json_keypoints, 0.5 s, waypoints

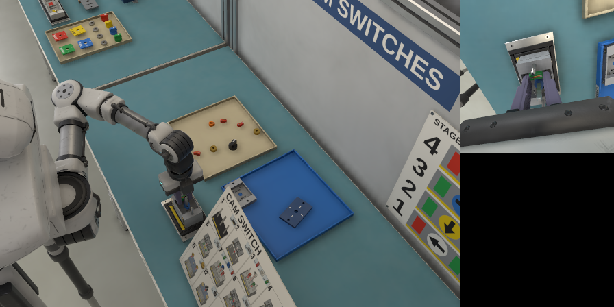R 522 66 77, -1 0 -100, 99 17 -1, 21. Base. Camera 402 -658 1153, 22 60 -77, 94 -34 0
{"arm": {"points": [523.2, 66.6, 196.6, 502.1, 62.6, 76.8, 542.6, 69.5, 76.4]}, "base": [0.0, 0.0, 0.000]}

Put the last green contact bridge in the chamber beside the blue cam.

{"arm": {"points": [523.1, 67.9, 188.0, 504.0, 64.2, 68.2, 540.7, 70.4, 67.9]}}
